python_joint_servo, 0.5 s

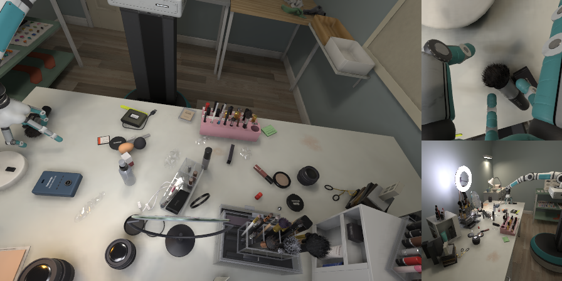R joints 19 81 40 -4 61 155, 730 -240 37, -6 -4 -100, -99 -14 7, 86, tips 0 -51 147, 111 -36 131, 30 41 146, -30 41 147, -113 -37 129. Torso joints 720. Base. Camera 1131 347 661, -60 8 -80, -5 99 14
arm.servo_j([0.324, 1.409, 0.705, -0.066, 1.071, 2.706])
arm.gripper.move(0.086)
arm.move_thumb(0.000, -0.051, 0.147)
arm.move_index(0.111, -0.036, 0.131)
arm.move_middle(0.030, 0.041, 0.146)
arm.move_ring(-0.030, 0.041, 0.147)
arm.move_little(-0.113, -0.037, 0.129)
torso.move(0.720)
base.move(0.000, 0.000, 0.000)

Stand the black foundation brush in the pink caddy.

arm.servo_j([0.324, 1.443, 0.678, -0.066, 1.062, 2.705])
arm.gripper.move(0.078)
arm.move_thumb(0.000, -0.045, 0.147)
arm.move_index(0.113, -0.037, 0.129)
arm.move_middle(0.027, 0.037, 0.146)
arm.move_ring(-0.027, 0.037, 0.147)
